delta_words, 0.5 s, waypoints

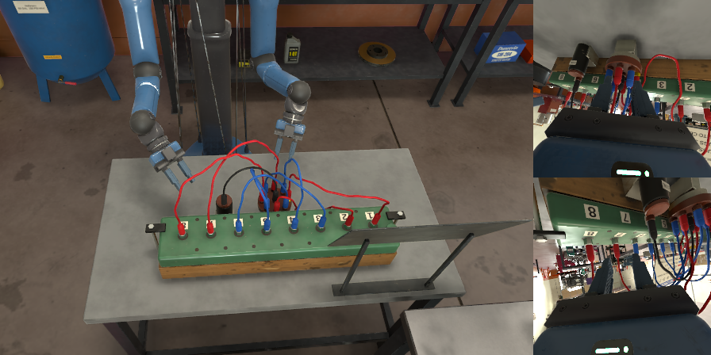R -200 1007 746, 59 52 -62, 73 -2 68, 36. L 108 1045 892, -19 75 -63, 97 4 -24, 36. Base. Camera 2038, 4 79 61, 100 -5 0

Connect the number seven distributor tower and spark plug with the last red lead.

R right 47 down 11 away 107 tipaway 11 cw 8 tipleft 10 L right 51 up 19 away 10 ccw 3 tipright 2 B500500500
